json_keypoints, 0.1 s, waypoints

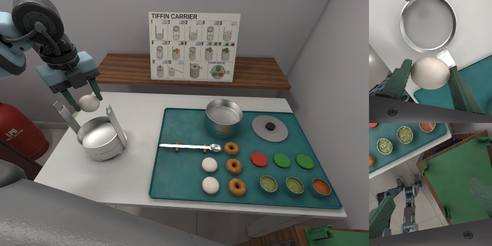R 368 -342 318, 0 -1 -100, 0 -100 1, 110. L 438 381 262, 2 4 -100, 87 -49 0, 54. Base. Head 16 49. Camera 177 21 573, 63 18 -76, 27 -96 0
{"right": {"points": [367.4, -341.0, 437.6, 367.5, -276.7, 317.3, 367.6, -406.7, 317.9]}, "left": {"points": [435.0, 375.5, 381.5, 470.0, 362.3, 261.7, 405.9, 398.7, 261.7]}, "base": [0.0, 0.0, 0.000], "head": [0.275, 0.863]}

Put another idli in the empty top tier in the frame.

{"right": {"points": [367.6, -341.2, 438.2, 367.6, -276.2, 318.2, 367.5, -406.2, 318.2]}, "left": {"points": [437.8, 394.9, 381.3, 472.8, 384.2, 261.6, 410.8, 419.5, 261.6]}, "base": [0.0, -0.2, 0.000], "head": [0.262, 0.862]}
